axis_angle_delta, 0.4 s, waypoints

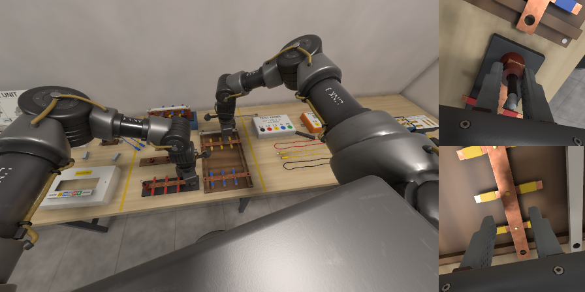R 580 -209 59, 0 0 -100, 98 -19 0, 38. L 412 3 46, 0 0 -100, -100 0 0, 22. Base. Camera 121 -24 643, 57 -19 -80, -32 -95 0

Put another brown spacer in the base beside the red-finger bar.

right position: 0.1 0.1 -2.6
left position: 0.0 0.0 0.0; rotation: -0.15 0.95 0.29 0.1; gripper: 4.0
base: 0.0 0.0 0.0
